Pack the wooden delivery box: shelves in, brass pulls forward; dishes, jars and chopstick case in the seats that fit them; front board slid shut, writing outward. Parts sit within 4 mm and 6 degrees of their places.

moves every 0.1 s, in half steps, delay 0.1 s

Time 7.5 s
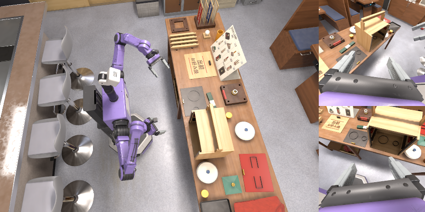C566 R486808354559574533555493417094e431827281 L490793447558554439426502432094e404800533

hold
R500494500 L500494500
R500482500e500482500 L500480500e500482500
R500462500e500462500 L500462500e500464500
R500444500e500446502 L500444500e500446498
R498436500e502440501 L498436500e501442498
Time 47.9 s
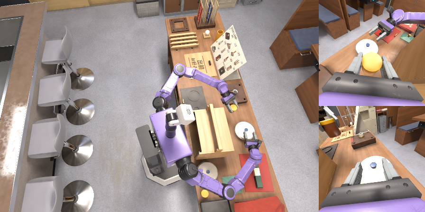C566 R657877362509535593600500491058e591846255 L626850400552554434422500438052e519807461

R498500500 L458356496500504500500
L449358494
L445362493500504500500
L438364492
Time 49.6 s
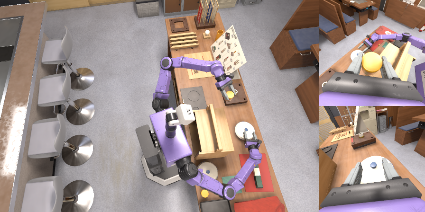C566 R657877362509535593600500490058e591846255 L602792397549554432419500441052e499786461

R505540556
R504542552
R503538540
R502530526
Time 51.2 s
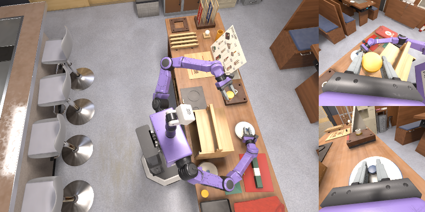C566 R658887374510534593599499490026e593851267 L602792397549554432419500441052e499786461

R494446485
R488438466
R476434434
R469436403502498500500
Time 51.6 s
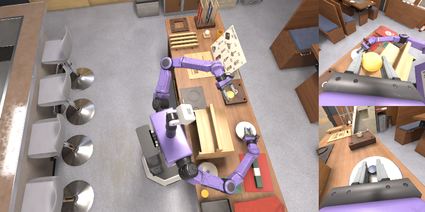C566 R657879370510535593599499489026e592847260 L602792397549554432419500441052e499786461

R462436382
R459438372502496500500
R457438370
R455436373 L496498501
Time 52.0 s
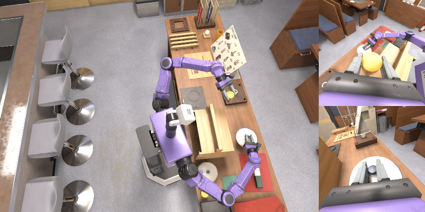C566 R652870352509535593600499490026e587842246 L602792397549555432419500441052e499786461

R455436373
R455436373502500500500
R455436373
R456436377
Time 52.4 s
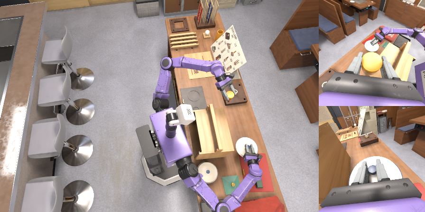C566 R645861331509535593600499490026e576834229 L602792397549554432419500441052e499786461

R463444398502500500500
R473456422
R483472455
R493484477500500500500
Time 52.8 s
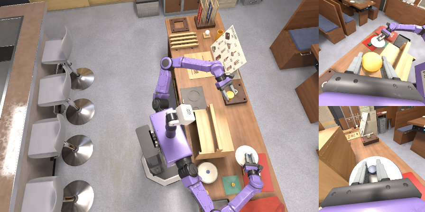C566 R639853315510534593599499490026e564824219 L602792397549555432419500441052e499786461

hold
hold
hold
hold
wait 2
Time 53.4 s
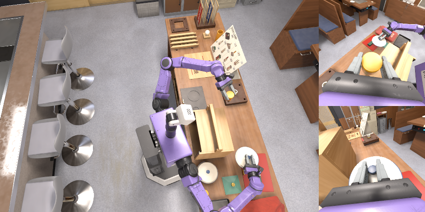C566 R639852313510535593599499490026e562822218 L602792397549555432419500441052e499786461

R498496499502500500500
hold
hold
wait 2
B496500494
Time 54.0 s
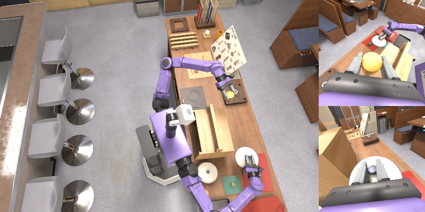C566 R639852313510534593599499490026e562822218 L602792397549555432419500441052e499786461

B489500483
B480501470
R492494494 L492494494 B472501458
R492494492 L492494492 B465502447
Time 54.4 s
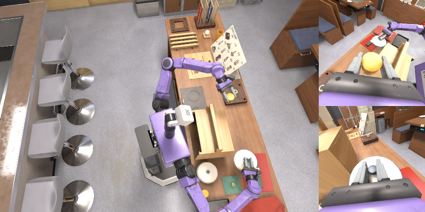C566 R632852303515534593599500484026e546822211 L601792389545554429416499446052e501786457

B459502438
R495494497500502500500 B454503431
B450503427
B448504422
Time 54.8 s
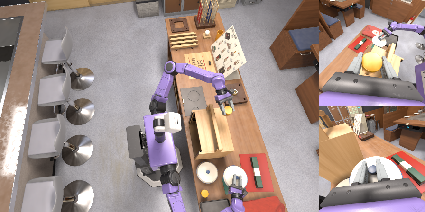C566 R611852276530534589595500468026e515822200 L593792365533555423408500460052e506786450

B447504421
R496496501 L496498501 B447504422
B449504426
B452503429
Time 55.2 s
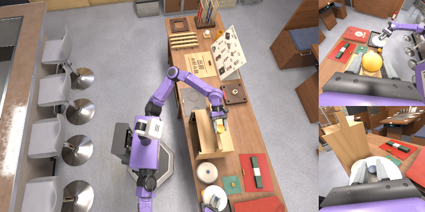C566 R567852240552534578583500444026e448821193 L573792332512555417401500485052e511786435

B457503436
B462502444
B469502454
R505498503 L503500505 B476501466
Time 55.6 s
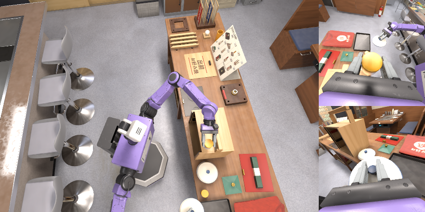C566 R534851225565534568573500431026e416821196 L556792313498555416400500502052e513786427

B484501477
hold
R505498503 L505502505 B496501503
B494501519
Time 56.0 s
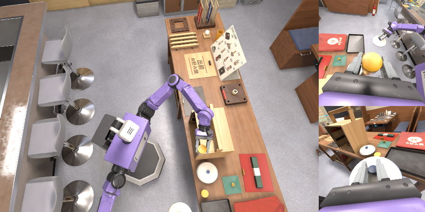C566 R519851220569534563567499426026e400821199 L547792307492555417400500509052e512786423

R501496504 B489500535
R497492507500498498500 L494494508 B484500551
L492494510 B479499562
R499494506 B477499571
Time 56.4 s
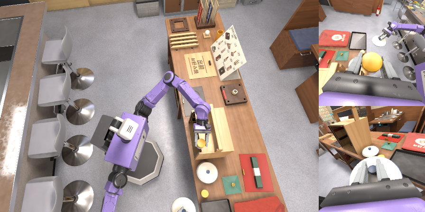C566 R526852230563534569574500433026e408822199 L546792319499555416400500501052e500786432

L497498505 B476499576
B476499575
B477499571
B480499562
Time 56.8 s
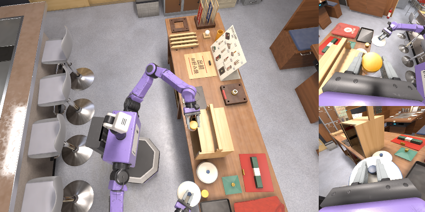C566 R535852256548534581586499449026e426822202 L537792348516554418402500480052e469786449

B484499550
R499498496 B489500534
L503500495 B495500516
R498498492
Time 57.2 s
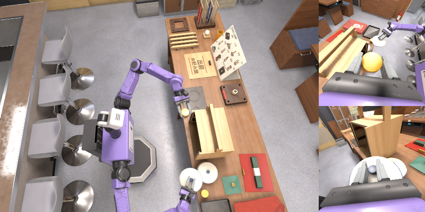C566 R538851276535534587593499463026e439822206 L526792367529554421406500466052e445786456

R499498494
L500498498
hold
hold
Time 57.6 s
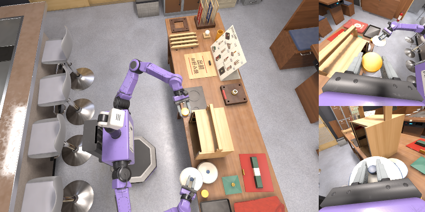C566 R539852276535534587593499463026e439822206 L526792367529555421406500465052e444786456

hold
hold
L495512503500494500500
L492528508500486500500
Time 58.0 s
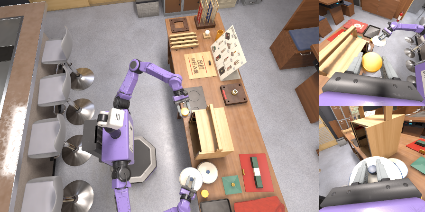C566 R539852276535534587593499463026e439822206 L526792367529555421406500465052e444786456

L485554516500472500500
L482576521500462500500
L480592519500456498500
L481600517500454498500
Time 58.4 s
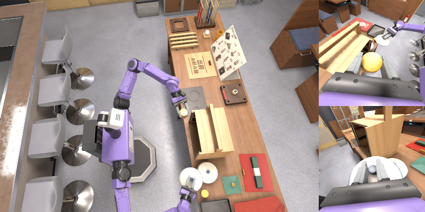C566 R539852276535534587593499463026e439822206 L525799369539555426411500454052e439788460

L486600510500456498500
L488596503498458500500
L493590496498462500500
L498582492498466500500e505478486
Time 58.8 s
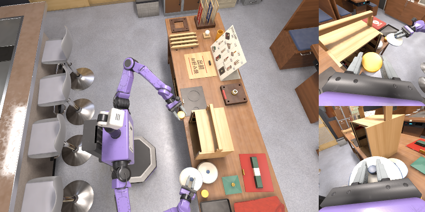C566 R539851276535534587593499463026e439822206 L523818371559554440428500431052e431789463

L503574487500472500500e521478483
L508568482500476500500
L511570477500478500500
L516572472498480500500
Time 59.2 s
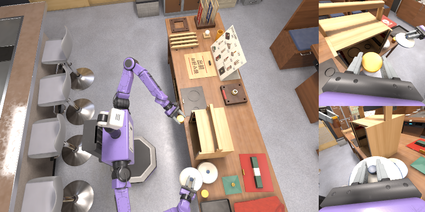C566 R538851276535534587593499463026e439822206 L523829369567554449439500421052e434787461

L520584462498478499500
L522598456500476498500
L524608447500474498500
L525614443498472499500
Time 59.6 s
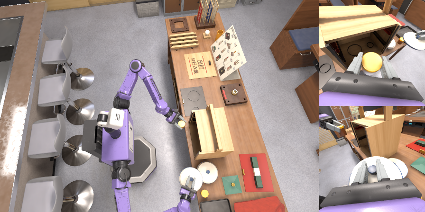C566 R538851276535534587593499463026e439822206 L527843363572554457449500414052e446787456

L526616438497472497500
L524618437497474497500
L524618437498476499500
L523614439498476499500
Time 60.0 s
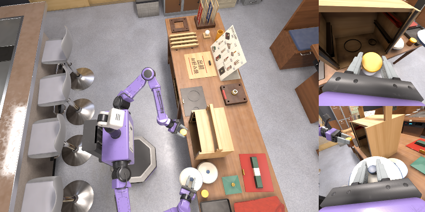C566 R539852276535534587593499463026e439822206 L531863354579553469463500407052e466794442

L519598450500480498500
L514574462500484498500
L507544478
hold
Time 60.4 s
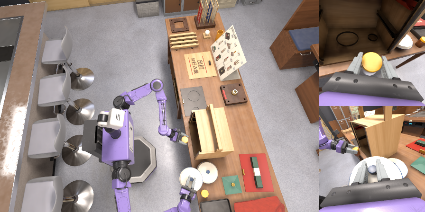C566 R539852276535534587593499463026e439822206 L535881344582552478474500403052e480806425

hold
hold
hold
hold
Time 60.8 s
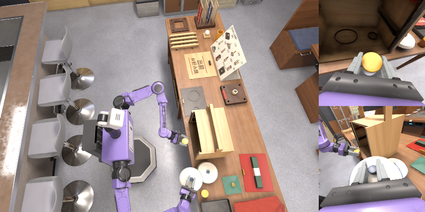C566 R539852276535534587593499463026e439822206 L535882343582552479475500403052e481807424

hold
L499498502
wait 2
L516500498
L539504493
L576508482
L605512475
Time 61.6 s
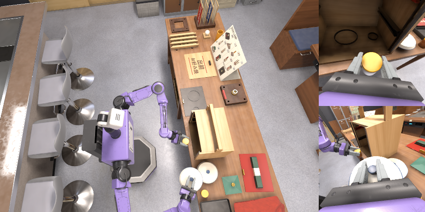C566 R538851276535534587593499463026e439822206 L538883343583552479475500403052e481807424

L626512470
L634510468
L636506468
L632502467
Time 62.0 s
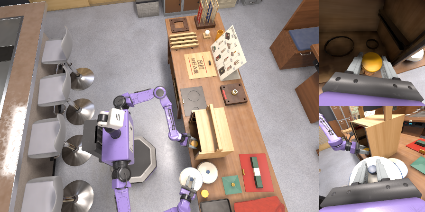C566 R539852276535534587593499463026e439822206 L557885338582553479476500403052e484813417

L616500470
L597498475
L570500483
L547502489
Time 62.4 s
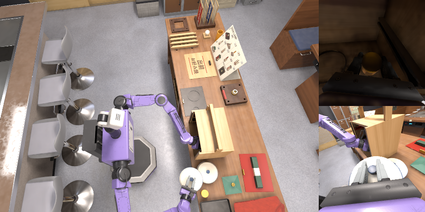C566 R539852276535534587593499463026e439822206 L577886333582553479476500403052e486820405

L525508494
L512512497
L504516499
L500514500
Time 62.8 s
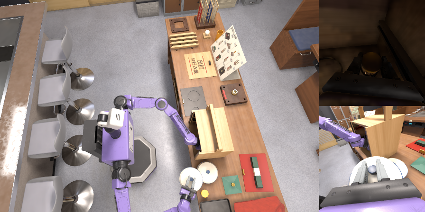C566 R539852276535534587593499463026e439822206 L583888332582553479475500403052e486824400

L498510500
hold
hold
hold
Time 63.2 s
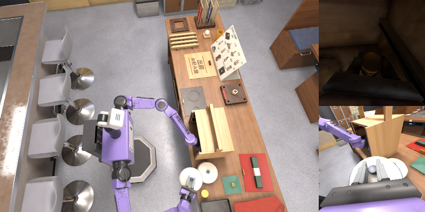C566 R538851276535534587593499463026e439822206 L584889332583552479475500403052e486825399

L498502500500500500516
hold
hold
hold
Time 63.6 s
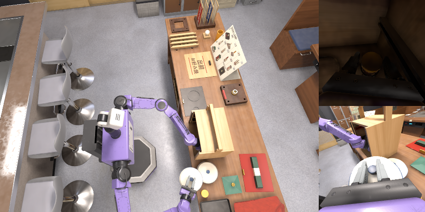C566 R539852276535534587593499463026e439822206 L584890332583552479475500403068e486826399

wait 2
L479498507
R497496503 L454496513
R488492519 L421492523e500460560
R477486540 L396490529
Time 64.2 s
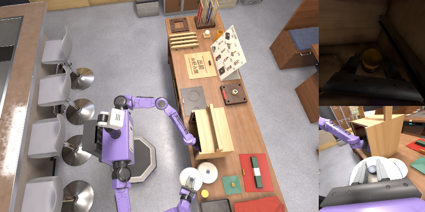C566 R539852276535534587593499463026e439822206 L579890333583552479475500403068e486824402

R462478573500502500500 L378490533
R450474600500504500500 L371490535
R444472620500506500500 L369490535
R444476628500506500500 L369490535
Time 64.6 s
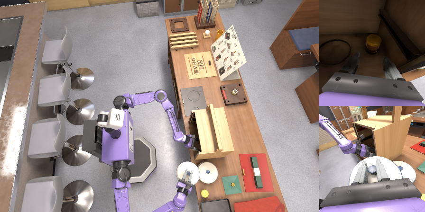C566 R533849288536535587592499462026e437820205 L560888338583552479475500403068e485817414

R452482627500508500500 L367488538500500502500
R458488619500508498500 L369484546501502504468
R470492606501508498500 L379474564503506512500
R478496596501508498500 L397462584505510519500
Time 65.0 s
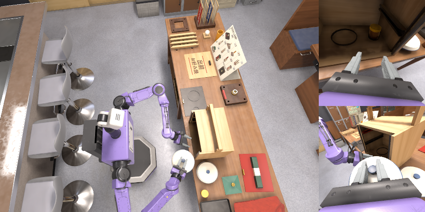C566 R525847310541535584590499457026e442823206 L536885346581554478474499403036e480809427

R487500585502510500500 L424450604509514529500e415424617
R492508580500510500500e559540523 L450444617512518534500e394416618
R500514576500512500500 L473442620513522536500e383418604
R506520570500514500500 L488446616510526535500e382424584
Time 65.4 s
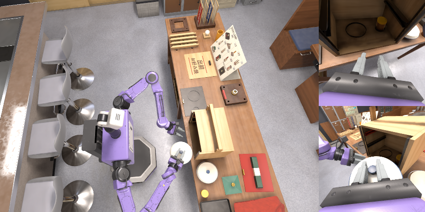C566 R523848322545535582588498453026e448827208 L527878361571566475467500406036e470800441

R510526569502518500500 L498454605507528529500
R511532571501522498500 L503464598505528521500
R510542576501528498500 L507472589503526514500
R506548579500534500500 L510482584502526508500
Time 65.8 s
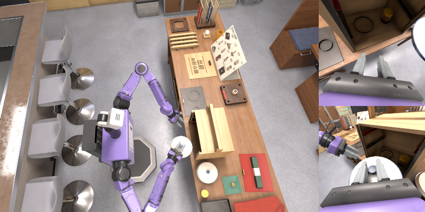C566 R524853334553535577583498444026e458836215 L526872379555577469453499412036e452789453

R505556581502540500500 L511490580501526504500
R501562584502546500500 L510498578500528502500
R499566582502548500500 L510504576498530500500
R494568578502550500500e525608638 L510508578498532499500
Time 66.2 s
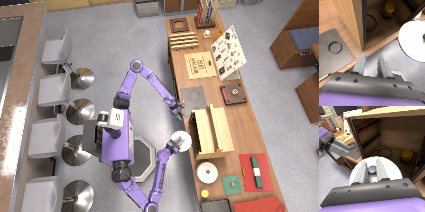C566 R526863347569535564569497427026e468854229 L528870392548579462440498420036e443789459

R490568572502550500500e513594641 L509512580495534497500
R487566567502550500500e504580639 L510516584495536495500
R486554555502542500500e499558617 L509518588492538494500
R485540543500532500500e495538592 L510520594492540494500
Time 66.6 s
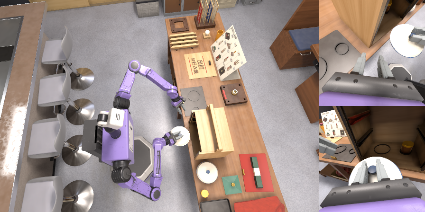C566 R524876360585535540543498410026e471872256 L530873407540577450424496435036e435804467

R490524525 L509522599492542492500
L508524603492544492500
L506526610490546492500
L506528614489546490500
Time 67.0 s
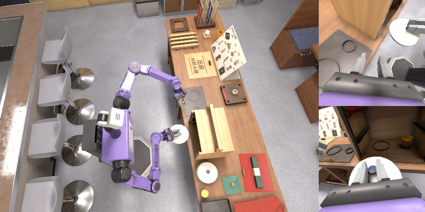C566 R523879363588535533536498407026e470875263 L531877424529573438411496455036e436810468

L505528616487546491500
L504528612486546491500
L504522594488540493500
L503516571490530492500
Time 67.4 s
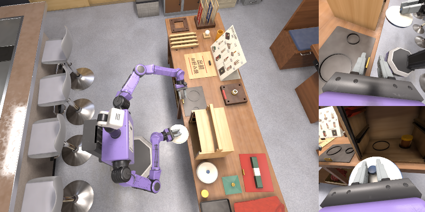C566 R523879363588535533536498407026e470875263 L532882443514566427402498479036e448815464

L501508541495518495500
hold
hold
hold
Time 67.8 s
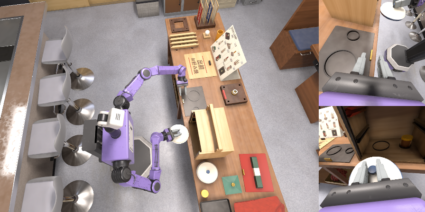C566 R523879363588535533536498407026e470875263 L532883448510564424401500487036e453818461

hold
R519498502
R542498502
R578500506501502498500
R605502510e524484521
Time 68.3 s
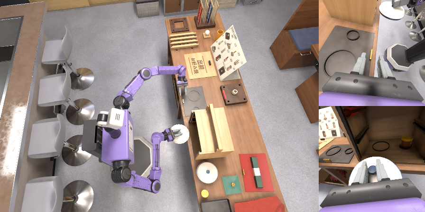C566 R526879364588535533536498407026e471874263 L532883448510564424401500487036e453818460

R626502511e529482528
R634502511e531478534
R636498511e534474539
R638498510e533470546
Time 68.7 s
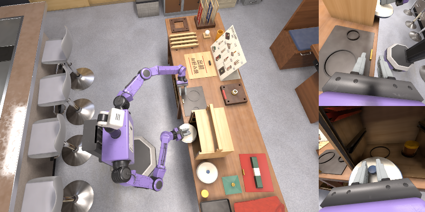C566 R545881366588534532535498406026e475871267 L532883448510564424401500487036e453818461

R636496511e533466552
R632496510e532464558
R613494508
R590496505
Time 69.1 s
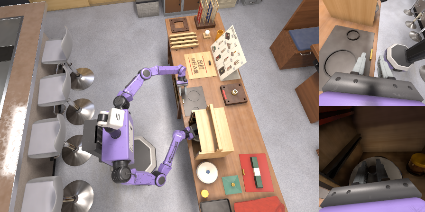C566 R568881368588534532535498406026e481866276 L532883448510564424401499487036e453818461

R563498504
R542500502
R525504500
R511510502
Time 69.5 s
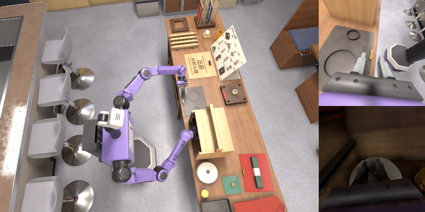C566 R581882369588534532535498406026e484862283 L532883448510564424401499487036e453818461

R504512499
R500512498
R498506499
hold
